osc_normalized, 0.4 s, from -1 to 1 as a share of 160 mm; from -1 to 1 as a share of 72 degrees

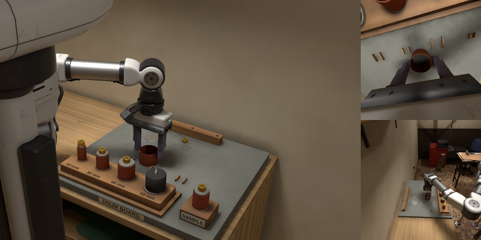R 662 -4 864, 0 0 -100, 1 100 0, 63. Base. Camera -163 -486 1455, 80 38 -46, 46 -89 7

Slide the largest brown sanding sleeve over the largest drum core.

[-0.001, 0.000, -0.064, 0.000, 0.000, 0.000, -0.15, 0.000, 0.000, 0.000]
